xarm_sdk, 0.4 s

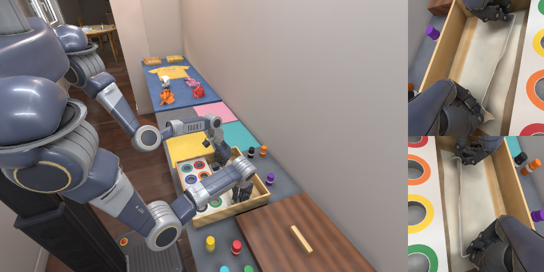R 507 -125 43, -24 -24 -94, 67 66 -34, 0, tips 13 46 123, 22 52 126, 1 51 127, -12 47 122, -27 49 110. L 524 94 41, -24 24 -94, -66 67 34, 0, tips 18 -49 122, 20 -62 125, 4 -45 121, -12 -51 122, -27 -54 109. Base. Camera 222 -503 750, 28 73 -63, 93 -37 -1
right.set_servo_cartesian([507.2, -125.3, 43.0, -160.3, 0.3, 134.6])
right.set_gripper_position(0)
right.move_thumb(13.3, 46.3, 123.1)
right.move_index(22.2, 52.5, 126.3)
right.move_middle(1.3, 51.4, 126.5)
right.move_ring(-12.3, 47.3, 121.9)
right.move_little(-27.2, 49.4, 109.5)
left.set_servo_cartesian([523.6, 94.0, 41.0, 160.2, -0.1, -135.3])
left.set_gripper_position(0)
left.move_thumb(17.6, -48.6, 122.5)
left.move_index(19.7, -62.2, 125.3)
left.move_middle(4.4, -44.8, 121.1)
left.move_ring(-12.4, -51.3, 121.8)
left.move_little(-27.1, -54.0, 109.2)
base.move(0.0, 0.0, 0.0)

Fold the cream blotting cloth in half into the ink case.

right.set_servo_cartesian([505.1, -125.1, 38.1, -160.1, 0.3, 134.7])
right.set_gripper_position(3)
right.move_thumb(19.8, 79.1, 103.4)
right.move_index(18.5, 28.9, 114.9)
right.move_middle(5.2, 38.2, 119.5)
right.move_ring(-12.3, 47.8, 121.8)
right.move_little(-27.0, 49.4, 109.5)
left.set_servo_cartesian([521.7, 95.6, 36.4, 160.2, -0.1, -135.3])
left.set_gripper_position(4)
left.move_thumb(20.1, -79.4, 103.5)
left.move_index(20.0, -42.0, 117.8)
left.move_middle(4.6, -43.6, 120.0)
left.move_ring(-12.4, -52.0, 121.7)
left.move_little(-27.0, -54.0, 109.2)
base.move(-0.1, 0.0, 0.0)
